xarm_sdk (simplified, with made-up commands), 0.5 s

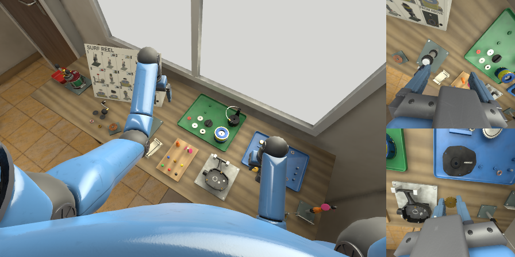R 366 -230 115, 0 -1 -100, -12 -99 1, 29. L 616 235 217, 0 0 -100, 0 -100 0, 94. Base. Camera 95 8 896, 48 6 -87, 12 -99 0
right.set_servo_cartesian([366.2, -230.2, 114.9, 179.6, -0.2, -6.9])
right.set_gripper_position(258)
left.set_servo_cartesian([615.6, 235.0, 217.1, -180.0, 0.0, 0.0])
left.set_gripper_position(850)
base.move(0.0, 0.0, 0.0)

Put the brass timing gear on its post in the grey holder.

right.set_servo_cartesian([322.2, -114.1, 112.7, 179.9, 0.2, -15.1])
right.set_gripper_position(5)
left.set_servo_cartesian([615.7, 234.9, 217.1, -180.0, 0.0, 0.0])
base.move(0.0, -0.1, 0.0)
